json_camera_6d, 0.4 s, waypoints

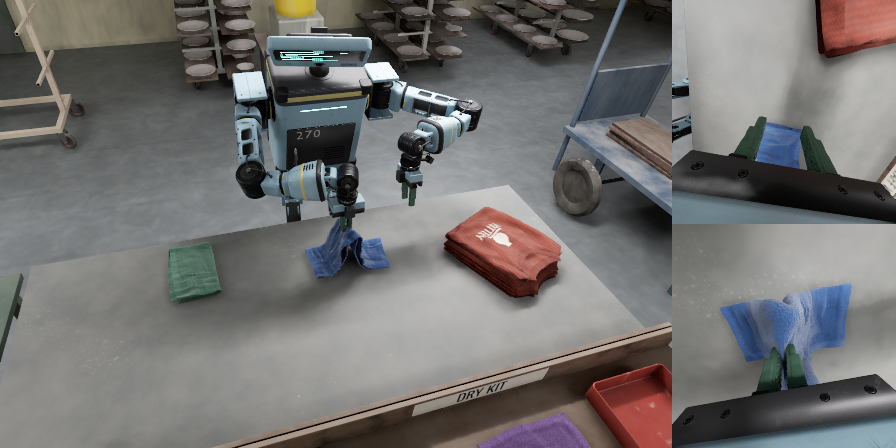R 34 12 1577, -1 75 66, 96 -18 22, 9. L 258 -89 1643, 3 85 53, 29 50 -82, 49. Base. Camera 2004, 3 -75 -66
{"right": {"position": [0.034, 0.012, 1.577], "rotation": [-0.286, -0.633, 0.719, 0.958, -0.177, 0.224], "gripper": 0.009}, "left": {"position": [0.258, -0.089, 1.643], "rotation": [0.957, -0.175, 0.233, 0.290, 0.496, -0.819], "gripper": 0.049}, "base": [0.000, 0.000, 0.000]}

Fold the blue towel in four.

{"right": {"position": [0.035, -0.020, 1.549], "rotation": [-0.284, -0.634, 0.719, 0.959, -0.176, 0.224], "gripper": 0.006}, "left": {"position": [0.258, -0.090, 1.643], "rotation": [0.957, -0.175, 0.233, 0.290, 0.496, -0.819], "gripper": 0.049}, "base": [0.000, 0.000, 0.000]}
